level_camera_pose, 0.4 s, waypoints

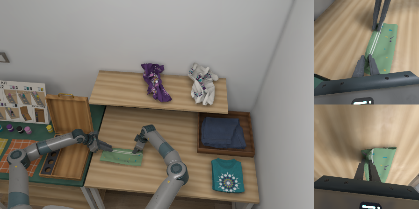R -164 1620 976, -38 92 6, -31 -7 -95, 15. L -328 1619 992, 61 78 15, 31 -7 -95, 17. Base. Camera 1637, -1 76 64, 100 1 0
R459905494462592506469493405015 L418905498561578515531493405017 B500500500

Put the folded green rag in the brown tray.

R459905492462592506469493405005 L419905496560578514531493405005
